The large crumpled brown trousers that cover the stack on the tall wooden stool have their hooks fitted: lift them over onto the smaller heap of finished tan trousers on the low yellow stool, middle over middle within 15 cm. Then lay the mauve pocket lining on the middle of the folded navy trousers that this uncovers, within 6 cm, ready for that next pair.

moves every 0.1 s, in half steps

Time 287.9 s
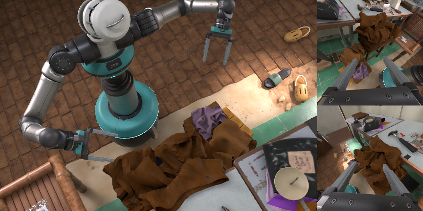C565 R443806353583556502486524404080e354817383 L541821452479562424404473504080e507820529

hold
L499500498
L498496494496502501500
L495492484491504502500
L491486472484506502500
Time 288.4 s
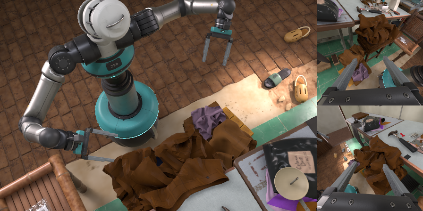C565 R443806353583556501486524404080e354817383 L541820450478560423404473506080e507821529

L487478462478508504500e502506493
L484470455472510506500e502506493
L481464447466510508500e503512488
L481454442459510508500e505518484
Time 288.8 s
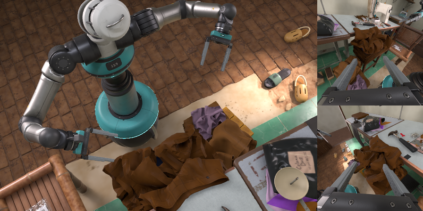C565 R443806353583556501486524404080e353817383 L538814440470542414406472519080e508823527

L483444440454508512500e506518481
L485434439451506514500e508518477
L490426440449504518500e507520472
L500422443447500522500e509522468
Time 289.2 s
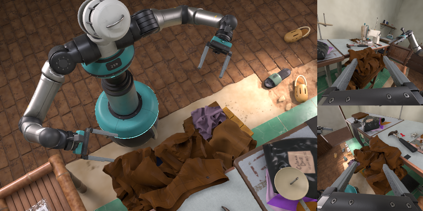C565 R443806353583556501486524404080e354817383 L535800427463506407410472534080e510827522

L509420446446496528500e509522468
L522422449448492534500e509522466
L537428450453488540500e510522463
L552444446459484545500e510520460
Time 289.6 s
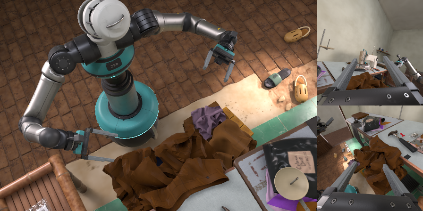C565 R443806353583556501486524404080e354817383 L539784416472463412416466542080e513831514

L563464443468482551500e511520457
L570490433479480556500e509518456
L570518420493480558500e510518453
L561548407506482558500e510516450
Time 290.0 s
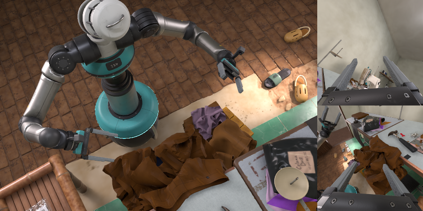C565 R443806353583556501486524404080e354817383 L553780401503443418429441538080e516834504

L541576395517486557500e511514447
L514596382531492552500e510512443
L484606372539500543500
L452602371542506533500e512506429
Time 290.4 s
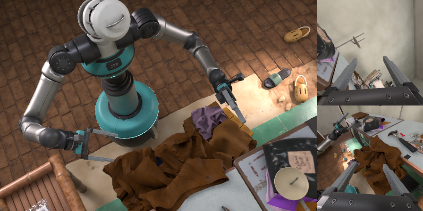C565 R443806353583556501486524404080e354817383 L557799376526465410455413520080e518837491

L424594372542512523500e510502420
L401580377544518512500e509496416
L389562388542520503500e510486413
L383548403542522496500e510480413
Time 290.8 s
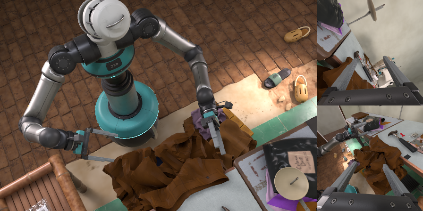C565 R443806353583556501486524404080e354817383 L538817349518498402466406496080e520837473

L381540417540524487500
L381536431540524480500
L391532447539522476500
L399530461537522473500
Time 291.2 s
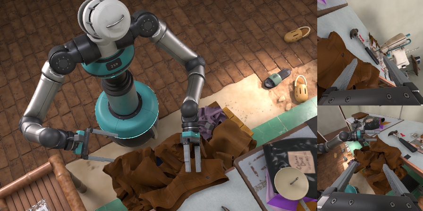C565 R443806353583556501486524404080e354817383 L513825333503526404452416476080e521830455

L411528471536520468500e501452432
L425526483535518467500e502448436
L442524493533516463500e501448444
L456522501530514463500e497450450
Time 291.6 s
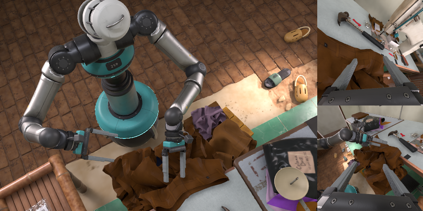C565 R443806353583556501486524404080e354817383 L497831329501550413429439464080e521820441

L471516504527510462500e497448455
L483514508525508464500e496452461
L496510511522506466500e495456466
L501506512520504467500e496456471
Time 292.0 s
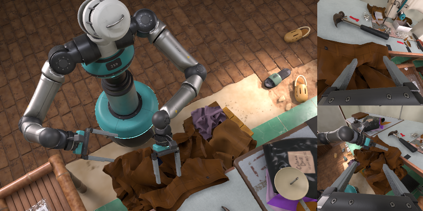C565 R443806353583556501486524404080e354817383 L492834330511564424414468460080e520810432

L507502512518502471500e495456474
L511498512515502474500e494464479
L510496510513500478500e492474483
L512498509511500482500e495476486
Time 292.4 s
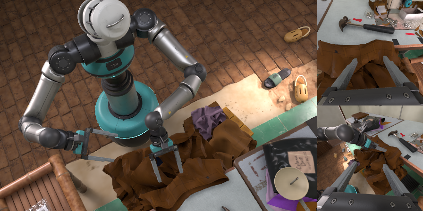C565 R443806353583556501486524404080e354817383 L494833333524569432410490458080e519802428

L510498507508500484500e498478491
L508496504504500489500
L501498502
L501500502502500499500
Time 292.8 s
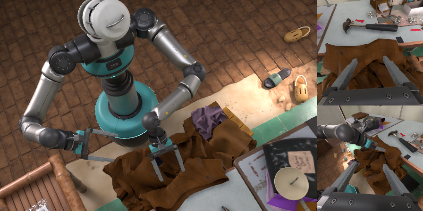C565 R443806353583556501486524404080e354817383 L496833334530569434409500458080e519799426

hold
hold
L502502499500498500500
L506514498500492500500
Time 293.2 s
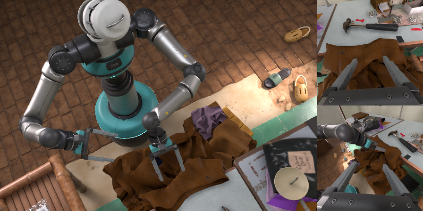C565 R443806353583556501486524404080e354817383 L496833334530570435409500458080e519799426

L513530498500486500500
L520544497500478500500
L525554496500474500500
L519558496500478500500
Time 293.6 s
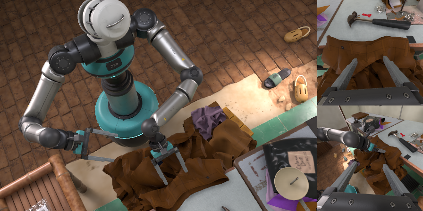C565 R443806353583556501486524404080e354817383 L500842333540570440417500445080e515803424

L514560499500484500500
L507556500499492498500
L502550499
L500546500500498500500
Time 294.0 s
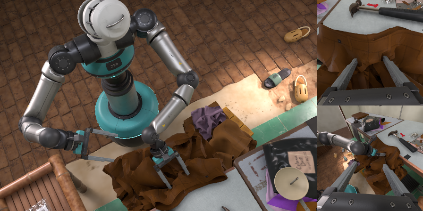C565 R443806353583556501486524404080e354817383 L502854333544569443421500439080e512809424

L501546502
L501546502
L500546500
L500544500
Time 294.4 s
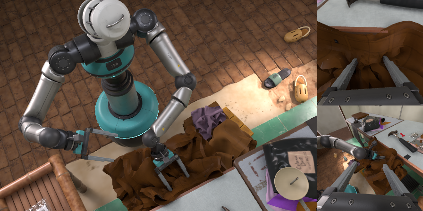C565 R443806353583556501486524404080e354817383 L502862332545569443421500438080e509813424

L500546503
L499544506502500503490
L500540507503500508490
L499540506503500510490
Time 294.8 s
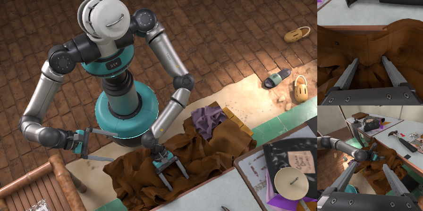C565 R443806353583556501486524404080e353817383 L503863332547566442421503439072e508814424

L496538505503500510490
L495538506503500510490
L492538506504500512490
L492538506504500512490
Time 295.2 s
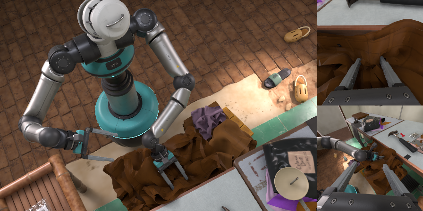C565 R443806353583556501486524404080e354817383 L503864332548566442421503438056e509814424

L491536504504500512490
L491536504504502512490
L488536504504502512490
L488536504503502510490
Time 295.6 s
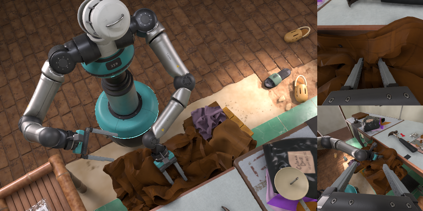C565 R443806353583556501486524404080e354817383 L504864332548566442421503438042e509814424

L488536504503500510490
L488536504504500512490
L489534506504502512490
L490534507504502509490
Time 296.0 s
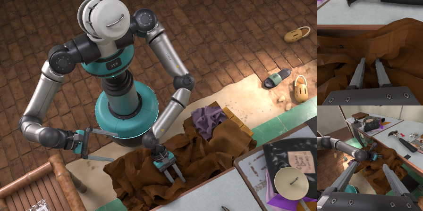C565 R443806353583556501486524404080e354817383 L503864332547566442421502438026e509814424

L492534506504500509490
L492534506504500509490
L489532506504502509490
L489532506506502508491
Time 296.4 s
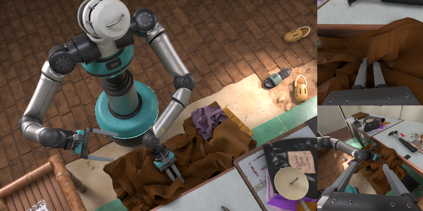C565 R443806353583556501486524404080e354817383 L503864332547566442422501438013e509814424

L491532504506502508493
L492532506506502508494
hold
hold
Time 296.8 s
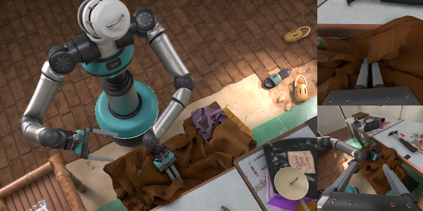C565 R443806353583556501486524404080e354817383 L503864332546567442421501438009e509814424

hold
L494508505
L494478505
L497438502504500505500
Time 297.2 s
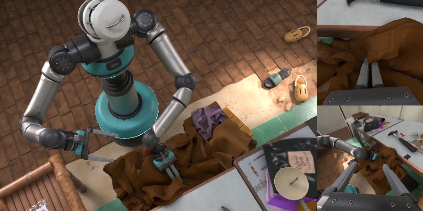C565 R443806353583556502486524404080e354817383 L502861333545569443421500439007e510813424

L500404500
L502390499
L502388499
L500386500
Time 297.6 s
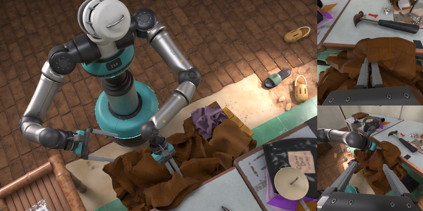C565 R443806353583556502486524404080e354817383 L502838333544570443421500438007e513803423

L500388500
L502386499
L499386498
L500388500
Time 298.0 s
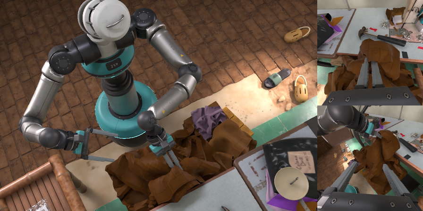C565 R443806353583556502486524404080e354817383 L502813333544570443421499439007e514791421

L502388499
L502388499499500498500
L500388500
L504390505499500498500
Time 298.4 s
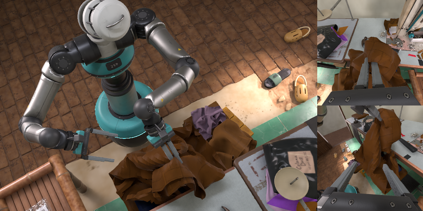C565 R443806353583556502486524404080e354817383 L502789333544569443421500439007e511777419

L508388507498500497500
L510388510
L514388515496500498500
L516390518495502496500
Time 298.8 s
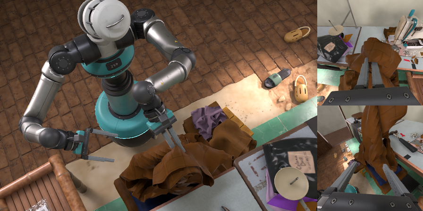C565 R443806353583556501486524404080e354817383 L505766336545568442421500439007e507764419

L520392523494502495500
L524392525491502494500
L527392530491502494500
L530394533491502494500
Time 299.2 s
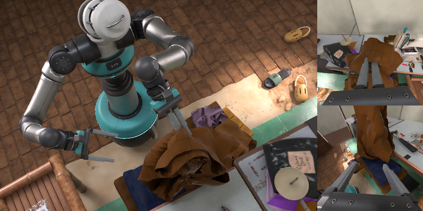C565 R443806353583556502486524404080e354817383 L510743342546563437420500440007e506752424

L531396534490502493500
L533400538490502493500
L533404538491502492500
L527420532492502493500
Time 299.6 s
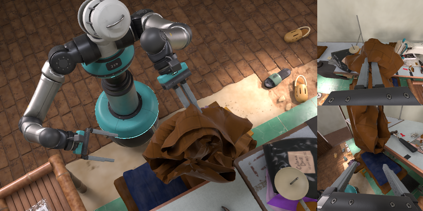C565 R443806353583556501486524404080e354817383 L517722350548556433419500442007e504742430

L520440523494500495500
L512468513495500496500
L504488505
hold
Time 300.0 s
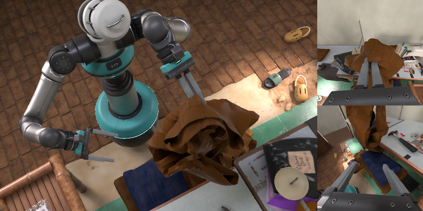C565 R443806353583556502486524404080e354817383 L519716352549554431419500442007e503738432

hold
hold
hold
hold
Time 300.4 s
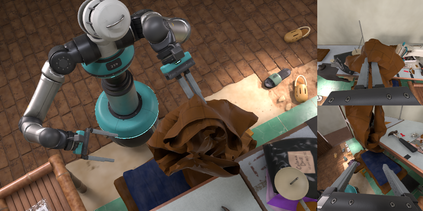C565 R443806353583556502486524404080e354817383 L519716352549553431419500442007e503738432

hold
hold
hold
hold
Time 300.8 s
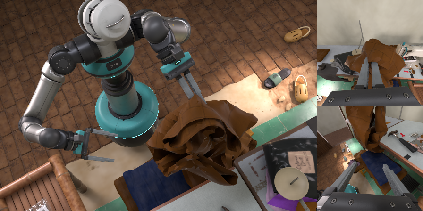C565 R443806353583556501486524404080e354817383 L519716352549553431419500442007e503738432

hold
hold
hold
hold
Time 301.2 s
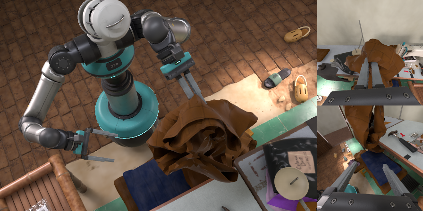C565 R443806353583556501486524404080e354817383 L519717352549553431419500442007e503738432

hold
hold
hold
hold
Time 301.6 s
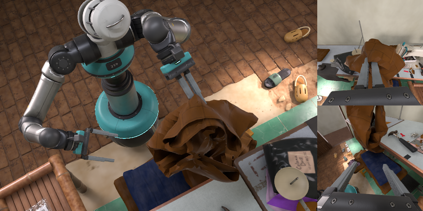C565 R443806353583556502486524404080e354817383 L519716352549553431419500442007e503738432

hold
hold
hold
hold
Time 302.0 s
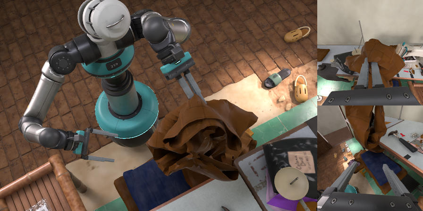C565 R443806353583556502486524404080e354817383 L519716352549553431419500442007e503738432

hold
hold
hold
hold
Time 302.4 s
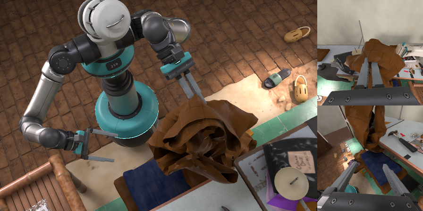C565 R443806353583556502486524404080e354817383 L519716352549553431419500442007e503738432

hold
hold
hold
hold
hold
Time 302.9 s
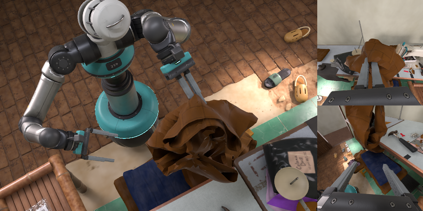C565 R443806353583556502486524404080e354817383 L519716352549553431419500442007e503738432

hold
hold
hold
hold
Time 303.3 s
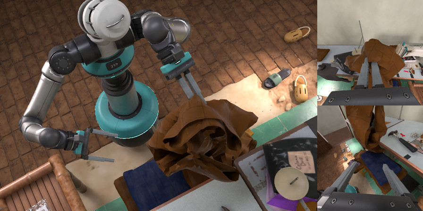C565 R443806353583556502486524404080e354817383 L519716352549553431419500442007e503738432

hold
hold
hold
L513504520501502502500
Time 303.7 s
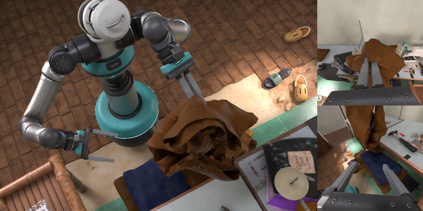C565 R443806353583556502486524404080e354817383 L519717353549554431418500442007e503738432

L529512538501504502500
L545520557504506502500e568526541
L550526567504508502500e575524557
L555528574504510502500e575520574
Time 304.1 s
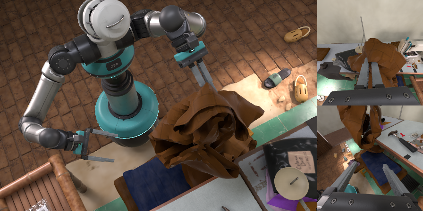C565 R443806353583556502486524404080e354817383 L529722365545556430416500446007e517743441

L557528573505510504500e565520577
L555526574505510504500e555524571
L554530572505510504500e550528570
L554536569505508504500e544530572
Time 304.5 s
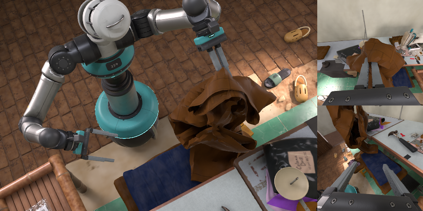C565 R443806353583556502486524404080e354817383 L541729381539559429412500452007e530749457

L552542566505508504500
L547548560505508504500
L545558554505506504500
L541566545507504502500
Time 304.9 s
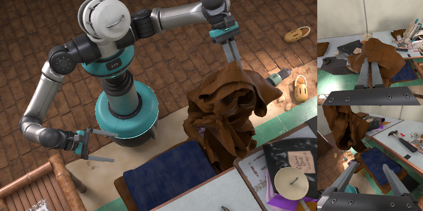C565 R443806353583556502486524404080e354817383 L551740393534562430410500456007e537758471

L537572537
L532576529504502502500
L528580524505502504500
L523580518
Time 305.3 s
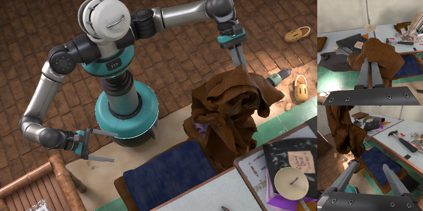C565 R443806353583556502486524404080e354817383 L558758399532565431409500458007e541769482

L521582514504500502500
L517582512
L514582509502500503500
L509582506
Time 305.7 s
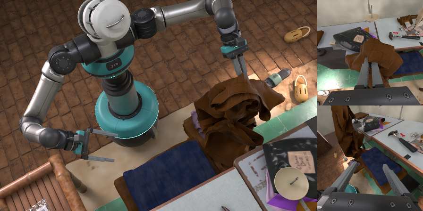C565 R443806353583556502486524404080e354817383 L562776401531567433410500457007e541777493

L507582502503500500500
L503580500503500500500
L500580497
L498578494501500502500
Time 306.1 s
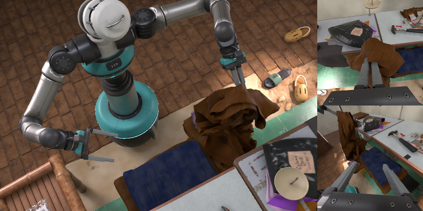C565 R443806353583556502486524404080e354817383 L563794401531568434410500457007e539781501

L497576492502502503500
L496576491
L495576494501500502500
L495568494
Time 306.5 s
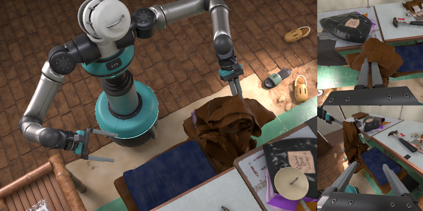C565 R443806353583556501486524404080e354817383 L562811399530570435409499458007e538783503

L495554494
L498530497
hold
hold
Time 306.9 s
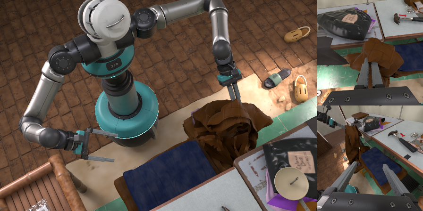C565 R443806353583556501486524404080e354817383 L562817398530570435409500458007e538784504

hold
hold
hold
L500496500502500499500
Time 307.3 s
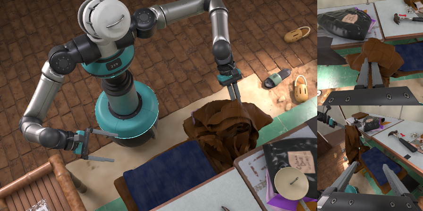C565 R443806353583556501486524404080e354817383 L562817398530570435409500458007e538784504

hold
L500498500500500500500
L500498500
hold
hold
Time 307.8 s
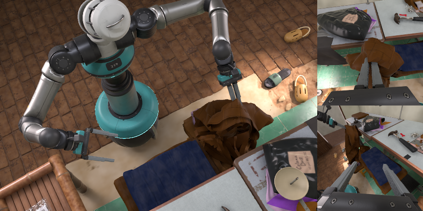C565 R443806353583556501486524404080e354817383 L562816398530570435409500457007e538784503

hold
hold
hold
hold
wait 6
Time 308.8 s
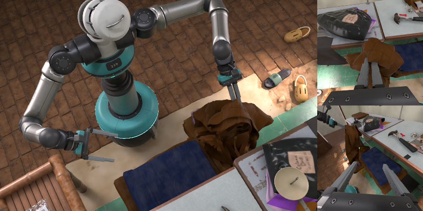C565 R443806353583556501486524404080e354817383 L562816398530570435409500458007e538784503

L499500496
L498506477
L497512455500498500500
L496520438500496500500
